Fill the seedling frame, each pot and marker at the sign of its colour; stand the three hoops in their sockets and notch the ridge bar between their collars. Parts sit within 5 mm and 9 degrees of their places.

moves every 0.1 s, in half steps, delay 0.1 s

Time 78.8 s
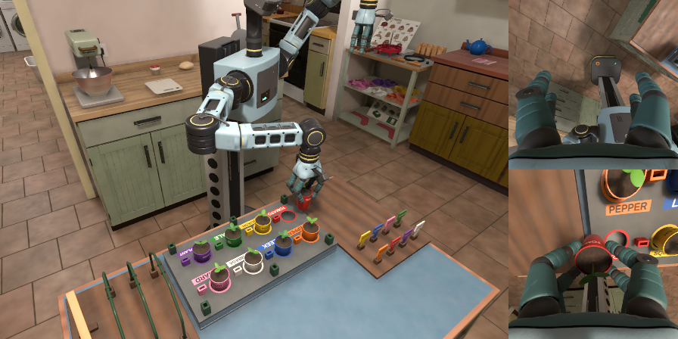C535 R537661442501600500412501453030t519477631i519524631m481523631r481477631e460604441 L602574561500600500454500411111t519566631i519434631m481434631r481566631e569545626

R442518481
R469512491
hold
hold
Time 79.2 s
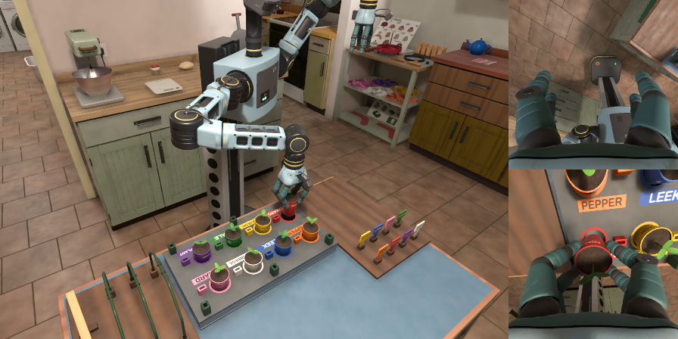C535 R530664440500600500412500453030t519477631i519524631m481523631r481477631e454602443 L602574561500600500454500411111t519566631i519434631m481434631r481566631e569545625

R498498501
hold
R498500501
R498514501
R498530501
R500542503
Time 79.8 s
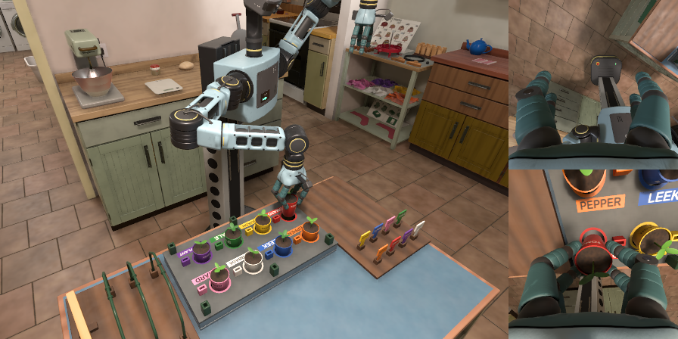C535 R530664440500600500412500453030t519477631i519524631m481523631r481477631e454602443 L602574561500600500454500411111t519566631i519434631m481434631r481566631e569545626

R498548504
R500542503
R497532502
R500518503
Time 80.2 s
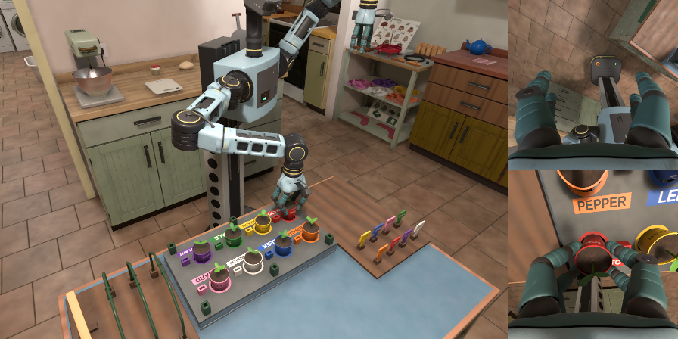C535 R530671440500600500412500453030t519477631i519524631m481523631r481477631e454603442 L602574561500600500454500411111t519566631i519434631m481434631r481566631e569545626

Rt499507498i500488497m500489497r500511497
Rt499506498i500490497m500491497r500509497
hold
hold
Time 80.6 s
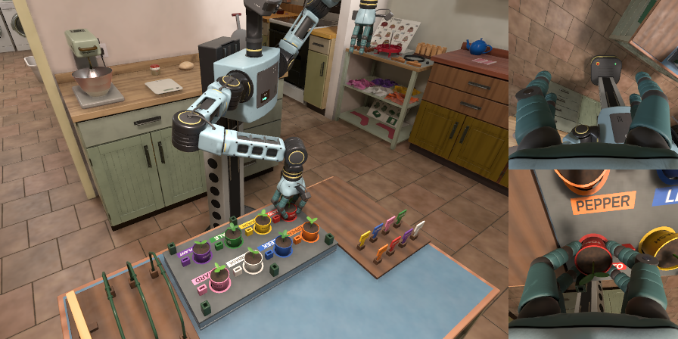C535 R530674440500600500412500453031t518477631i519524631m481524631r481477631e455604442 L602574561500600500454500411111t519566631i519434631m481434631r481566631e569545626

Rt500506499
Rt500505499i500493498m500493498r500506498
R498498501t500502500i500498500m500498500r500502500
R498496501t500499500i500501500m500501500r500499500
Rt500497500i500503500m500503500r500497500
R498494501t500495500i500505500m500505500r500495500
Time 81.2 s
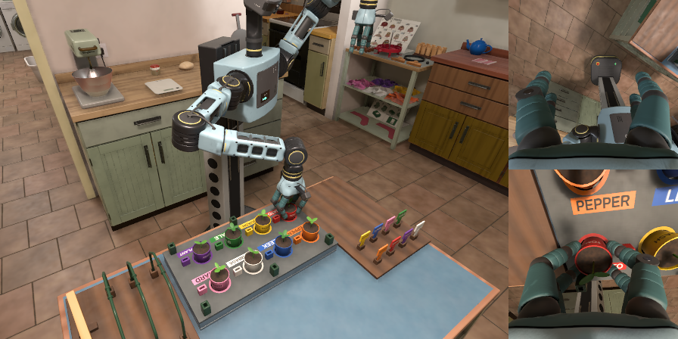C535 R530674440500600500412500453035t519475631i519526631m481525631r481476631e455604442 L602574561500600500454500411111t519566631i519434631m481434631r481566631e569545625

R500490503t500492500i500507500m500508500r500492500
R500484503t500494500m500506500
R500470503i500503500
R498452501t500499500m500501500r500498500
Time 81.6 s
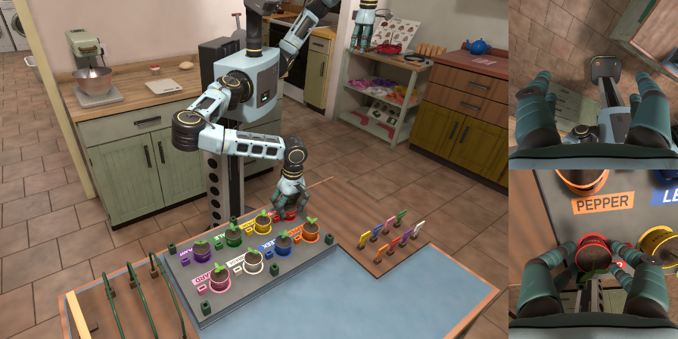C535 R530672440500600500412500453048t519468631i519532631m481532631r481469631e454604442 L602574561500600500454500411111t519566631i519434631m481434631r481566631e569545625

R498424501
R500404503
R500398503
R500406503
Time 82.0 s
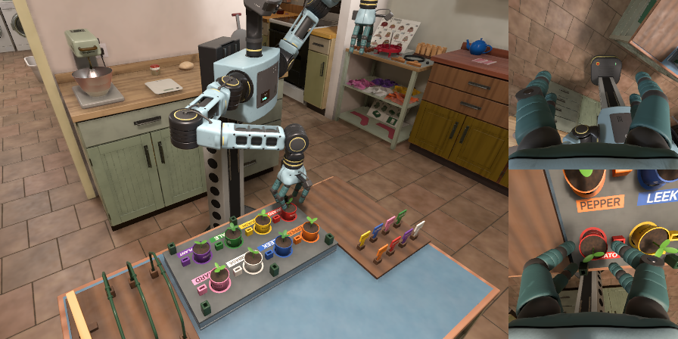C535 R530661440500600500412500453048t519468631i519532631m481532631r481468631e453602443 L602574561500600500454500411111t519566631i519434631m481434631r481566631e569545625

R498434501
R498462501
hold
hold
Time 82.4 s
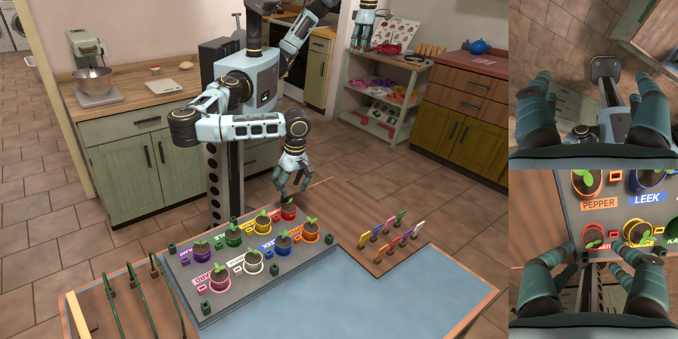C535 R530651439500600500412500453048t519468631i519532631m481532631r481468631e453601443 L602574561500600500454500411111t519566631i519434631m481434631r481566631e569545625

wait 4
R501498504
hold
hold
hold
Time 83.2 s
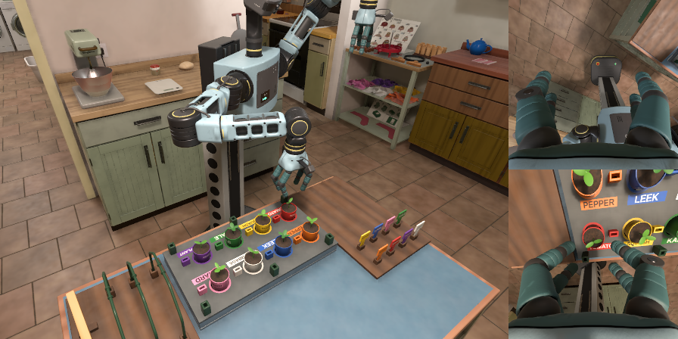C535 R530651440500600500412500453048t519468631i519532631m481532631r481468631e454601443 L602574561500600500454500411111t519566631i519434631m481434631r481566631e569545625

hold
B504500503
B514501510
B528503519
R506502501 B540504526
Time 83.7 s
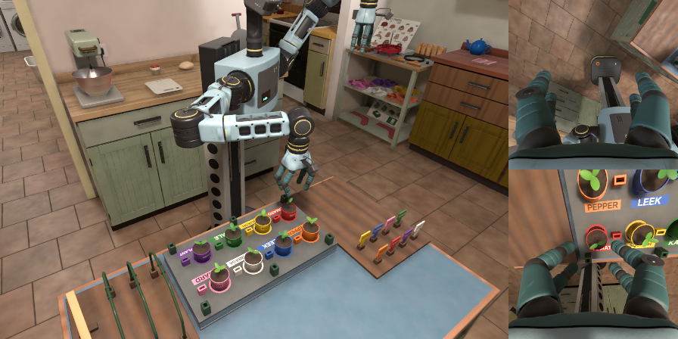C535 R536650439501600500413501450048t519468631i519532631m481532631r481468631e462601440 L605574563501600500456500410111t519566631i519434631m481434631r481566631e572545625

B544505530
B540504528
B529503520
B515501509
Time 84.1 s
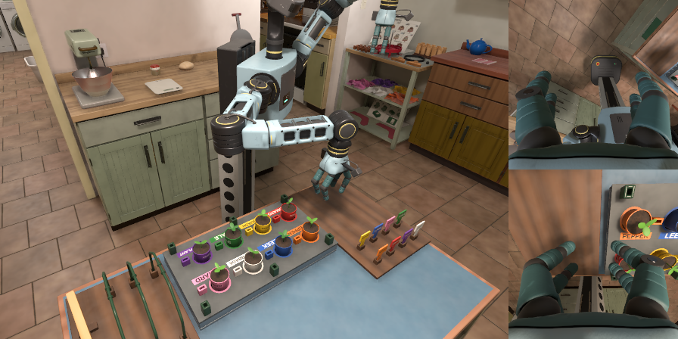C535 R564651437499600500417499444048t519468631i519532631m481532631r481468631e486601432 L624575565499600500463500407111t519566631i519434631m481434631r481566631e582545626

hold
hold
hold
hold
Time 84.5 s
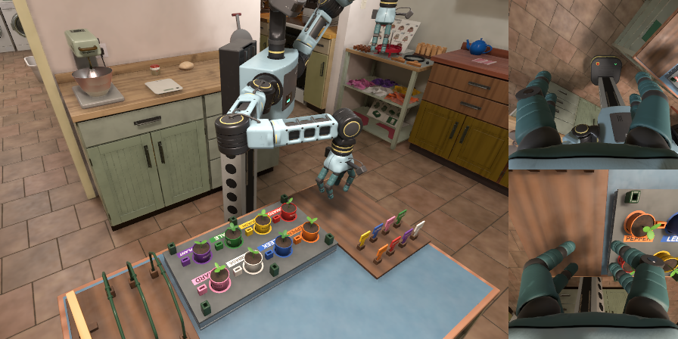C535 R562650438501600500417500444048t519468631i519532631m481532631r481468631e487601432 L621574566500600500464500407111t519566631i519434631m481434631r481566631e583545626

hold
R504500502
hold
hold
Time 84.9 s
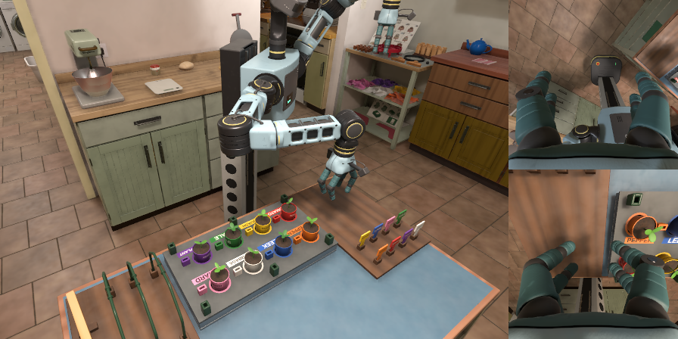C535 R564651437500600500417500444048t519468631i519532631m481532631r481468631e488601432 L623575566500600500464500407111t519566631i519434631m481434631r481566631e583545626

hold
hold
hold
R509502491500516500500t500511500i500489500m500489500r500511500
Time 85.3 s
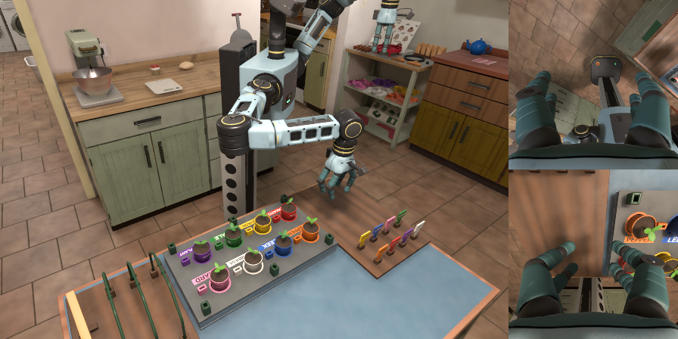C535 R564651437500600500417500444048t519468631i519532631m481532631r481468631e488601432 L623574566500600500464500407111t519566631i519434631m481434631r481566631e583545626

R515506479500530500500t500502500i500496499m500496500r500504500
R522508472500544500500t500506499i500490498m500491499r500509499
R524510468500548500500t500505500i500494500m500495500r500505500
R523508471499550498500t500505500i500496500
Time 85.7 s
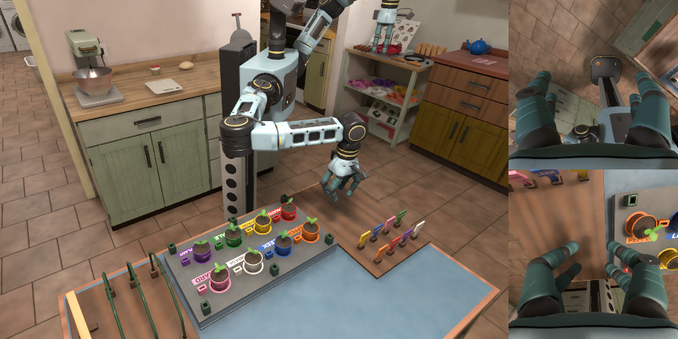C535 R566652434500600500410500457034t519474631i519524630m481525631r481475631e490602432 L623574566500600500464500407111t519566631i519434631m481434631r481566631e583545626

R522508472497550500500t500504501i500497501m500496501r500504501
R520508473497550500500t500501500i500497500m500497500r500503500
R518508474500550500500t500505499i500492498m500492498r500508498
R518508474500550500500t500501500i500499500m500499500r500501500
